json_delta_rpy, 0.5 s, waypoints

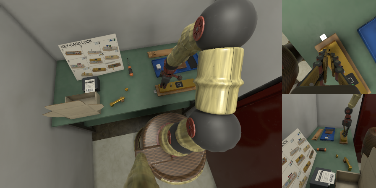R 419 -57 105, 0 1 -100, 88 -48 0, 7. Base. Camera 34 181 939, 38 -7 -92, -17 -99 0

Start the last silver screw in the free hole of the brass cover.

{"arm": {"position": {"x": 2.4, "y": -0.8, "z": -10.0}, "rotation": {"roll": 0.0, "pitch": 0.1, "yaw": 0.5}, "grip": 0.00}}
